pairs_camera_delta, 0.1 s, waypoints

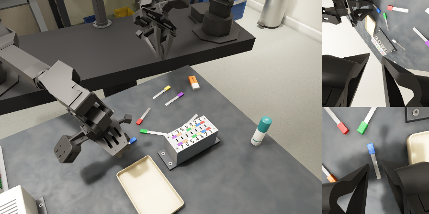R -105 97 608, 22 52 82, 62 58 -53, 24. L 1 -141 628, 16 95 -25, 62 10 78, 24. Camera 534, -1 -68 -74

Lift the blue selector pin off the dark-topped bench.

R: position x=+2 y=+5 z=+6 rotation rx=-0.7 ry=-0.3 rz=-0.1 grip=-24 | L: position x=+0 y=+0 z=+0 rotation rx=+0.2 ry=-0.4 rz=-0.5
